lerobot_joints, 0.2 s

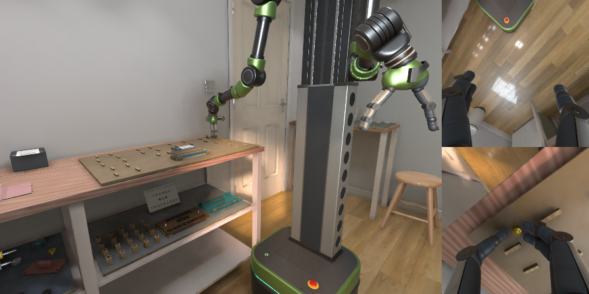R joints 86 6 67 -32 -43 -128, 72 -671 31, 0 0 -100, 50 87 0, 24, tips 0 -21 146, 12 20 147, -12 20 146. L joints 22 -12 116 -42 -110 -89, 321 391 214, 0 0 -100, -58 82 0, 126, tips 0 75 145, 12 -74 147, -12 -74 147. Torso joints 839. Base. Camera 1018 530 295, -63 -75 -22, -76 65 -3
{"right_j1.pos": 86.1, "right_j2.pos": 5.5, "right_j3.pos": 67.3, "right_j4.pos": -31.9, "right_j5.pos": -42.5, "right_j6.pos": -128.4, "right_grip.pos": 19, "right_thumb_x.pos": 0.0, "right_thumb_y.pos": -21.3, "right_thumb_z.pos": 145.6, "right_index_x.pos": 11.5, "right_index_y.pos": 19.9, "right_index_z.pos": 146.8, "right_middle_x.pos": -11.5, "right_middle_y.pos": 20.1, "right_middle_z.pos": 146.3, "left_j1.pos": 21.9, "left_j2.pos": -11.6, "left_j3.pos": 116.3, "left_j4.pos": -41.7, "left_j5.pos": -109.8, "left_j6.pos": -89.4, "left_grip.pos": 100, "left_thumb_x.pos": 0.0, "left_thumb_y.pos": 75.2, "left_thumb_z.pos": 145.4, "left_index_x.pos": 11.5, "left_index_y.pos": -74.1, "left_index_z.pos": 146.5, "left_middle_x.pos": -11.5, "left_middle_y.pos": -74.1, "left_middle_z.pos": 146.5, "t1.pos": 839.1, "forward.pos": 0.0, "left.pos": 0.0, "turn_left.pos": 0.0}

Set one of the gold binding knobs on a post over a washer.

{"right_j1.pos": 86.1, "right_j2.pos": 5.6, "right_j3.pos": 66.8, "right_j4.pos": -32.2, "right_j5.pos": -42.1, "right_j6.pos": -128.0, "right_grip.pos": 19, "right_thumb_x.pos": 0.0, "right_thumb_y.pos": -21.5, "right_thumb_z.pos": 145.7, "right_index_x.pos": 11.5, "right_index_y.pos": 19.8, "right_index_z.pos": 146.8, "right_middle_x.pos": -11.5, "right_middle_y.pos": 20.0, "right_middle_z.pos": 146.3, "left_j1.pos": 21.8, "left_j2.pos": -11.6, "left_j3.pos": 116.3, "left_j4.pos": -41.7, "left_j5.pos": -109.8, "left_j6.pos": -89.4, "left_grip.pos": 100, "left_thumb_x.pos": 0.0, "left_thumb_y.pos": 75.2, "left_thumb_z.pos": 145.4, "left_index_x.pos": 11.5, "left_index_y.pos": -74.1, "left_index_z.pos": 146.5, "left_middle_x.pos": -11.5, "left_middle_y.pos": -74.1, "left_middle_z.pos": 146.5, "t1.pos": 839.1, "forward.pos": 0.0, "left.pos": 0.1, "turn_left.pos": 0.0}
